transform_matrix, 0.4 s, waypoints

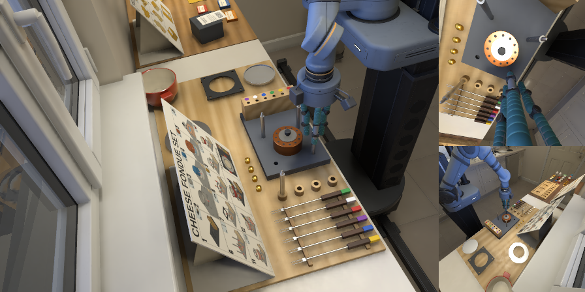R 363 284 917, 0 0 -100, -35 -94 0, 29. Base. Camera 694 929 1662, -7 -68 -73, -96 24 -13
matrix: 0.938 -0.347 -0.002 0.363 -0.347 -0.938 -0.001 0.284 -0.001 0.002 -1.000 0.917; gripper: 0.029
base: 0.000 0.000 0.000

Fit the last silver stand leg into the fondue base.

matrix: 0.938 -0.347 -0.002 0.373 -0.347 -0.938 -0.002 0.292 -0.001 0.002 -1.000 0.977
